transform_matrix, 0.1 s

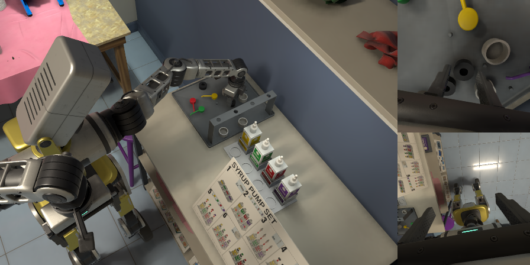R 340 -25 586, 0 0 -100, 0 -100 0, 110. L -3 744 34, 0 0 -100, -36 93 0, 46. Base. Camera 642 -20 1302, -40 36 -84, 62 78 4
right matrix: 1.000 -0.001 0.000 0.340 -0.001 -1.000 0.002 -0.025 0.000 -0.002 -1.000 0.586; gripper: 0.110
left matrix: -0.934 -0.357 -0.002 -0.003 -0.357 0.934 -0.003 0.744 0.004 -0.002 -1.000 0.034; gripper: 0.046
base: 0.000 0.000 0.000

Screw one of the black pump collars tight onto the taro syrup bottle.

left matrix: -0.934 -0.357 -0.002 -0.003 -0.357 0.934 -0.002 0.744 0.003 -0.001 -1.000 0.020
